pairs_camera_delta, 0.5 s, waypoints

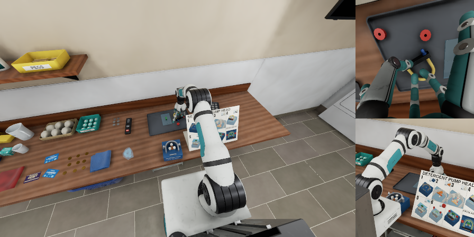R 24 -37 1103, 0 65 76, -65 -58 50, 23, tips 0 -19 146, 112 -37 129, 12 16 147, -12 16 147, -113 -36 129. Base. Camera 881, 0 -65 -76

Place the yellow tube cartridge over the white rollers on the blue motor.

position x=-1 y=+16 z=+20 rotation rx=+0.4 ry=+1.5 rz=+1.6 grip=+1 thumb thumb_x=+0 thumb_y=+1 thumb_z=+0 index index_x=+0 index_y=+0 index_z=+1 middle middle_x=+0 middle_y=-1 middle_z=+0 ring ring_x=+1 ring_y=-1 ring_z=+0 little little_x=+0 little_y=-1 little_z=+0 | base forward=+0 left=+0 turn_left=+0.0
